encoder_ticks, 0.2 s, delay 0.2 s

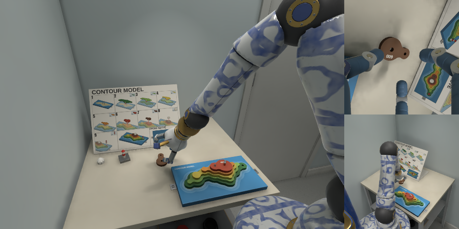R joints -24 26 9 124 38 -5 -3, 495 274 77, 47 30 -83, 88 -16 44, 56, tips 0 -36 147, 31 18 147, -31 18 147. Torso joints 519. Base. Camera -49 376 529, 86 -21 -46, -23 -97 1
1769,2346,2148,3458,2480,1993,2017,56,0,-36,147,31,18,147,-31,18,147,519,0,0,2048

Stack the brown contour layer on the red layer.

1446,2476,1743,3232,2427,2390,2166,56,0,-36,147,31,18,147,-32,19,147,519,0,0,2048
